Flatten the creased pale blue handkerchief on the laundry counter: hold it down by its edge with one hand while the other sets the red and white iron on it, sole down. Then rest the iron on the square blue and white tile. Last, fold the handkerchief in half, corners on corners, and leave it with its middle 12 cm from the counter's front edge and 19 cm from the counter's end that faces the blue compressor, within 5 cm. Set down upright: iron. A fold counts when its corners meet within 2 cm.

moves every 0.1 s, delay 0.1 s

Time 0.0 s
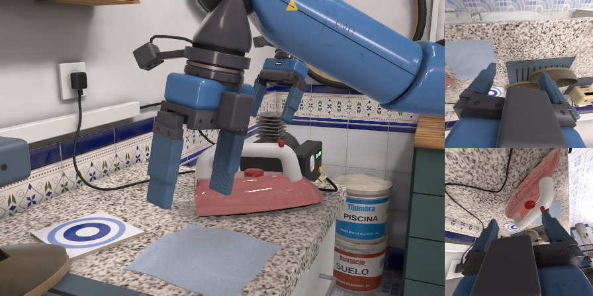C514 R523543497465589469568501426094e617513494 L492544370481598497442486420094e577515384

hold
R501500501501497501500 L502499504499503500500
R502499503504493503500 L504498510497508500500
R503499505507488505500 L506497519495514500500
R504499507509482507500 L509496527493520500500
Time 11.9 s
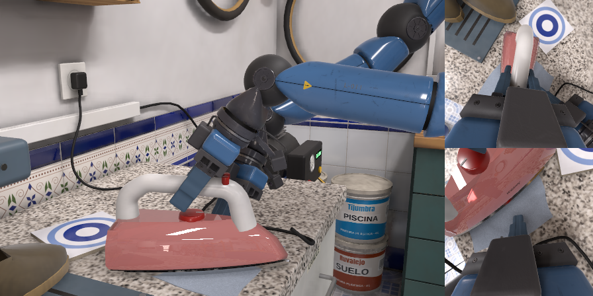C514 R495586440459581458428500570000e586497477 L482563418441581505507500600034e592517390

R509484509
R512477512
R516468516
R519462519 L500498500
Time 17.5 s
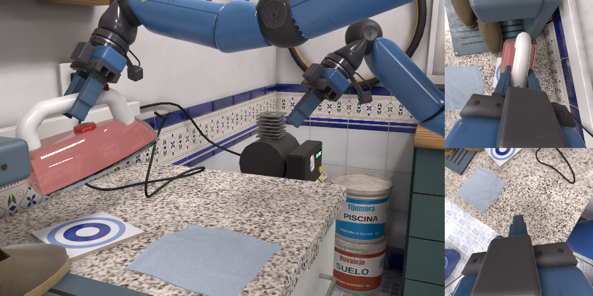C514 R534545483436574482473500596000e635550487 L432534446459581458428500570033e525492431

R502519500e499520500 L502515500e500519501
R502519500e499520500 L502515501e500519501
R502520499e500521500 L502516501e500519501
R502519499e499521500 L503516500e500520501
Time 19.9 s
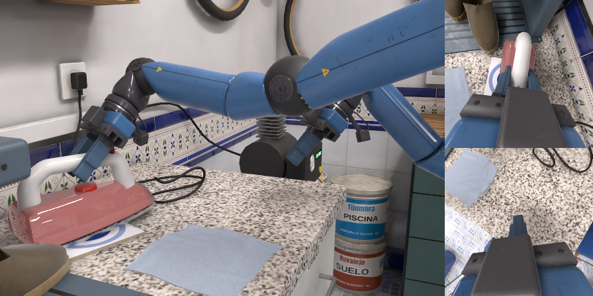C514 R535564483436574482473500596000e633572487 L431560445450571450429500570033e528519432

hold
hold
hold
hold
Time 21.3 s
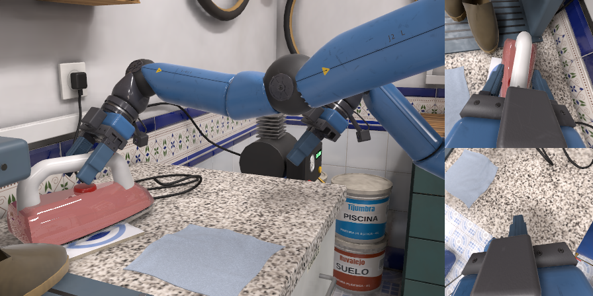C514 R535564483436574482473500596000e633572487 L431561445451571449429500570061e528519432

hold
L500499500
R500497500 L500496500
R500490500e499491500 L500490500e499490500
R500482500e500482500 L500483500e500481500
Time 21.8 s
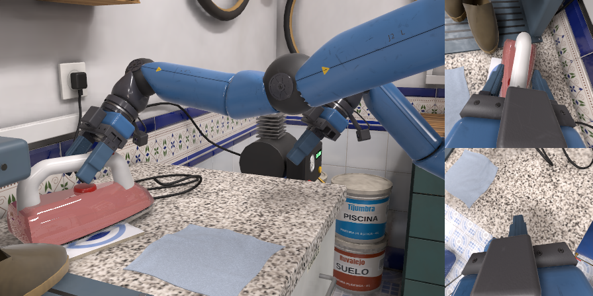C514 R535564483436574482473500596000e633572487 L431560445451571449428500570061e528518432

R501477500e499478500 L501476500e500478500
R501475500e497479500 L502474499e500480500
R500475500e496479500 L501475500e500479500
R500479500e499479500 L500479500e499478500
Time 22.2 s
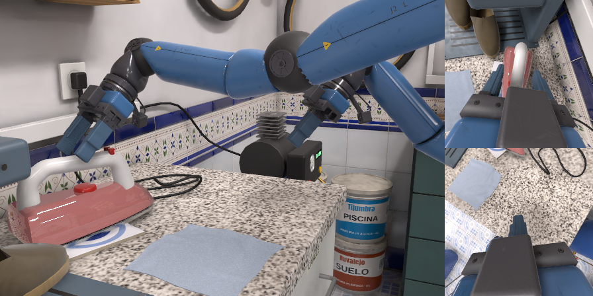C514 R535553483436574482473500596000e632564487 L431549445451571449428500570061e528510432

R500480500e500480500 L500481500e499478500
R500480500e500480500 L500480500e500479500
R500479500e499480500 L500479500e500479500
R501480500e500480500 L500479500e500479500
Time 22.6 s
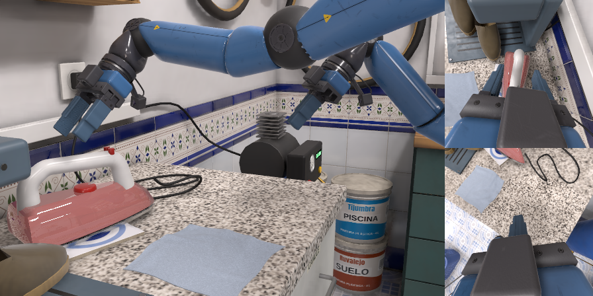C514 R535544483436574482473500596000e632554487 L431540445451571449428500570061e528500432

R501482500e502480500 L500482499e500480500
R500488500e505482499 L501488499e500482500
hold
L500499500
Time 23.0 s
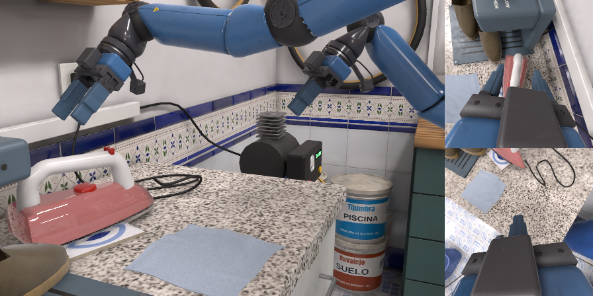C514 R535537483436574482473500596000e633546487 L431533444451571449428500570061e528492432

hold
hold
hold
R501499499 L511499511
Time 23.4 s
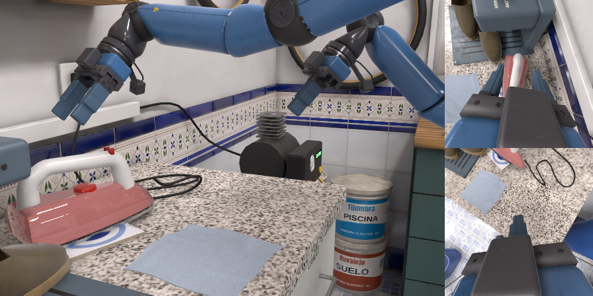C514 R535538483436574482473500596000e633545487 L431534445451571449428500570061e528491432

L523500519501499500494
L532504512503498498500
R500500499500499500510 L536508497506497497485
R494505491502495499507 L534513480509496496500
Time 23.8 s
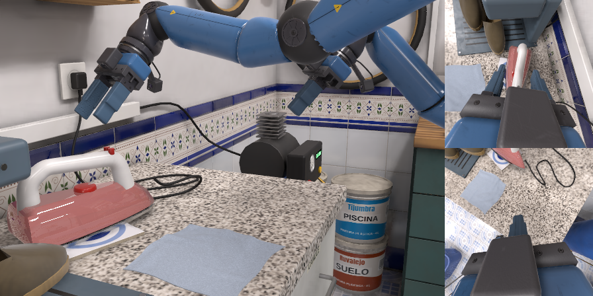C514 R535537483436574482473500596000e633545487 L439534450452572450427499569056e533499433

R488511482503491499509 L530515465511495495490
R482516475505487498500 L527516458512495494500
R479519470506484498503 L527517459512494494493
R479520469505483498500 L527519460511494495500
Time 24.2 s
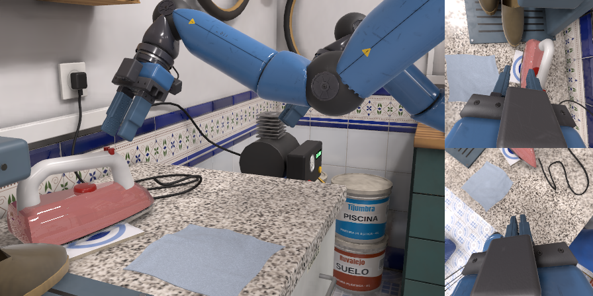C514 R529543474441577476458495590013e630545487 L455541435461584462422492562030e542517422

R480521470505483498505 L527520462510495495500
R479520470506483498500 L526522463510495495500
R479520469506483498505 L526523462509496495500
R479520469505483498500 L525525462508496496500
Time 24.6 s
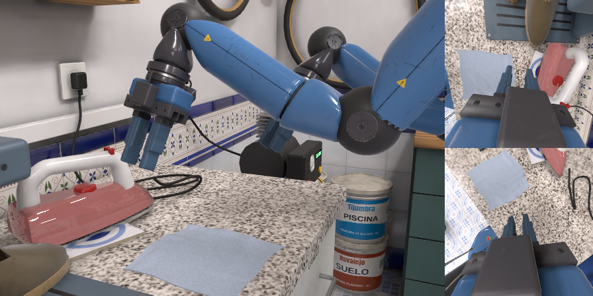C514 R519553461451581469435490576023e620543485 L467550419469591474417488555029e551529409

R479520470505483498505 L524526464508496496500
R480520470506483498500 L524526465509496496500
R481519472505484498500 L523525467508496496500
R485515478504487498500 L519520473506497497500
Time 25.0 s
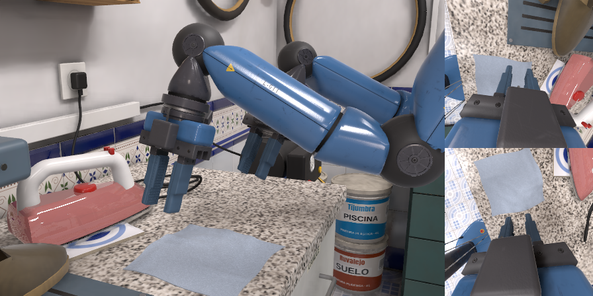C514 R510562447463586465418487555028e608539481 L478562403476596485414486548029e562538397

R490510486503491499500 L514514481504498498500
R495505494 L508507490502498498500
R498501498500499500503 L503502498501499499500
hold
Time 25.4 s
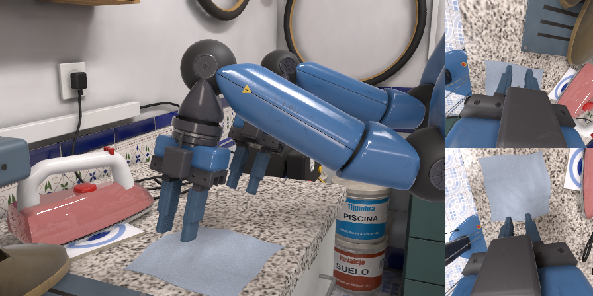C514 R507566441468588464412486545028e601535478 L483567396479597489412486545029e569541392

hold
hold
hold
hold
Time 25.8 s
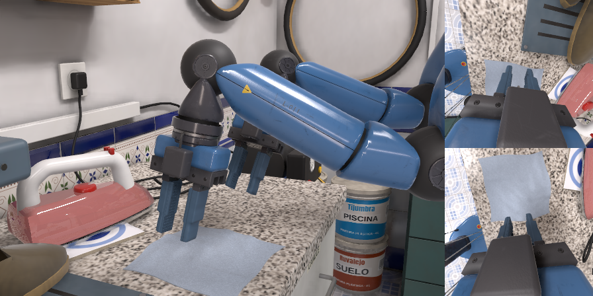C514 R506566441468588464412487545031e601535478 L483567396479597490412486545029e569541392

hold
hold
R499500501
hold
hold
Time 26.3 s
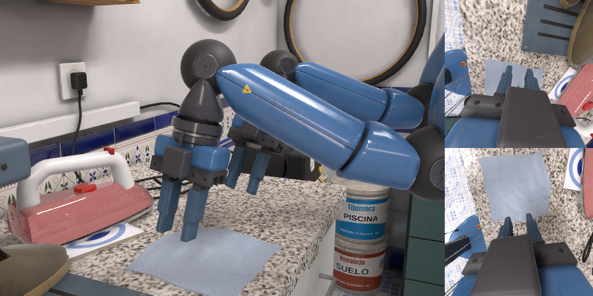C514 R506566442468587464412487545031e601535478 L483567396479597489412486545029e568541392

hold
R497512496499500497497 L500512504498500497500
R493525492497500494500 L501525509496500494500
R491530491496500493500 L501531511496501492500
R491530492496500493500 L501531510496501492500
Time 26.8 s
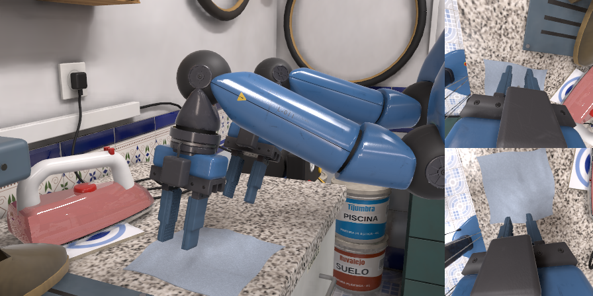C514 R505572440472588462411492545031e598534477 L483573398484598487411491545029e568540393

R494525495497500495500 L501525506
R498518498 L501518503500500499500
R501514499 L502514501
R501513500 L501512500500500500500
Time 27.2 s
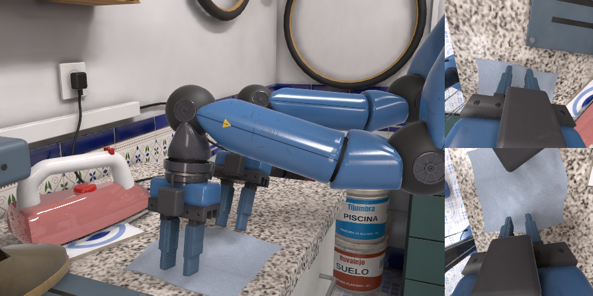C514 R502583437479588458411501545028e593530477 L483584401491598483411500546029e566539395

R500508500 L501508500
hold
R500502500 L499502500500500500497
R500502500500501500490 L499502500500500500490
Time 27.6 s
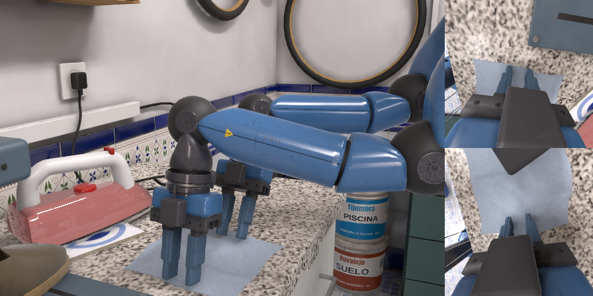C514 R502586437479588458411500545028e593530477 L484588401491598483411500546029e566540395

R500502500500500500490
R500502500500500500490
hold
R500502500500500500503
